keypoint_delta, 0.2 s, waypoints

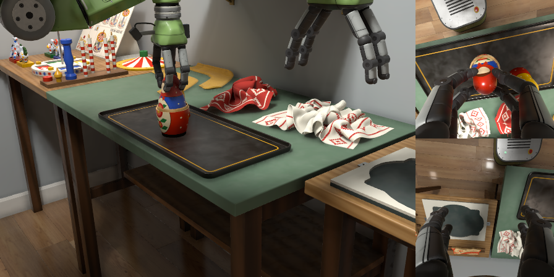R 197 164 732, 0 100 0, -68 0 73, 126, tips 18 -74 147, 18 74 147, -18 74 147, -18 -74 147. L -94 270 1069, -1 100 0, -40 0 91, 22, tips 19 19 145, 18 -19 146, -18 -19 146, -18 20 146. Camera 399, -1 36 93, 100 3 0

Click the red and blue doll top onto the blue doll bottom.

R500500500500501499501501500i500500500 L499512501508499485496499512t498489496i502519493m502519492r502480492
